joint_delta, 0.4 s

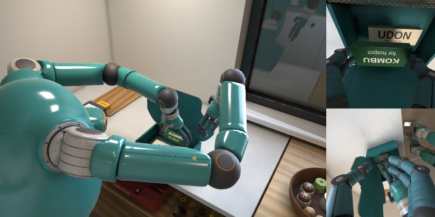R joints 71 60 -39 92 94 -100 -134, 495 -225 230, -3 26 -97, -100 1 4, 32, tips 0 -25 146, 12 24 147, -12 24 147. L joints 88 14 -69 83 60 -96 10, 468 -78 113, 27 9 -96, -29 96 1, 104, tips 0 63 146, 12 -59 147, -12 -59 147. Torso joints 475. Base. Camera -120 -719 847, 52 64 -56, 78 -63 1

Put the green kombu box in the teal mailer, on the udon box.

R501501501501500500501501t500500500i500499500m500500500 L462489470479464540498485t500491501i500507501m500508501 B500500500
